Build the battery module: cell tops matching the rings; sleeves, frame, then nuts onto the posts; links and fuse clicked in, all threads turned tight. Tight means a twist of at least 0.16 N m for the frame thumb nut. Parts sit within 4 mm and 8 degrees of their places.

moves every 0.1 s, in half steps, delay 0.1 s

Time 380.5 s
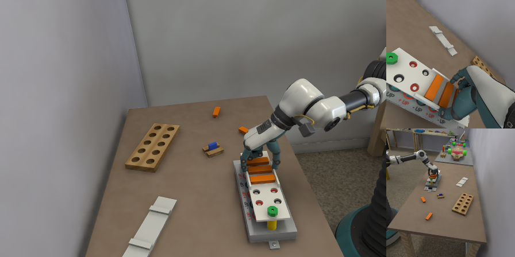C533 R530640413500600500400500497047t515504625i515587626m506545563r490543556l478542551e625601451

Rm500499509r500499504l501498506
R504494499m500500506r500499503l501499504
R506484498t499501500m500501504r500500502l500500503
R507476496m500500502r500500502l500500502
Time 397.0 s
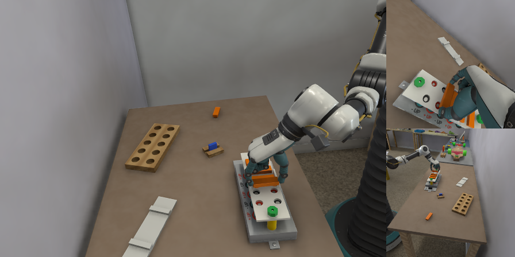C533 R531635393500600501400500497041t516508624i516582626m506545563r490543556l478542551e612605448

R503496501498500501500
hold
hold
R502500499501502502500
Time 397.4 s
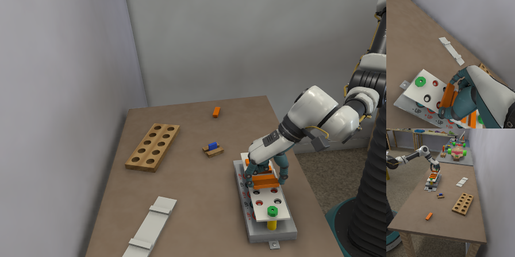C533 R531635393500600500400500497041t516508624i516582626m506545563r490543556l478542551e613605448

R501504497501504502500
R503508497
R502508499
R503510501
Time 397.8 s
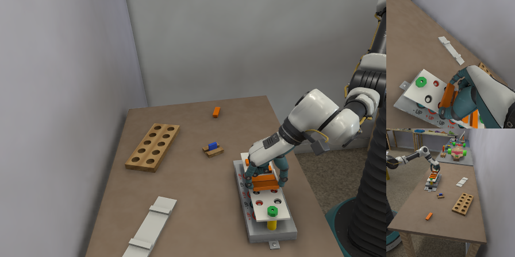C533 R530637393499600500400499499041t516508624i516582626m506545563r490543556l478542551e613605447

R503512501
hold
hold
hold
